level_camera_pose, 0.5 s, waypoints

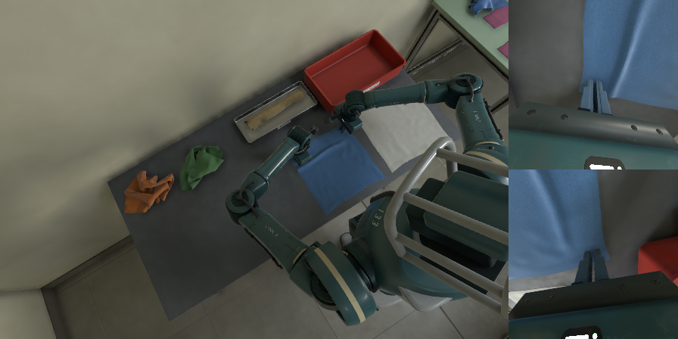R 255 1116 511, -1 100 0, -51 0 86, 7. L 66 1116 392, 0 100 0, 51 0 -86, 4. Base. Camera 1133, -8 95 30, 100 9 0
R564779378499600500449500586007 L516779348500600500551500414004 B500500500

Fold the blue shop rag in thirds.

R565777376499600500449500586025 L518777346501600500551500414026
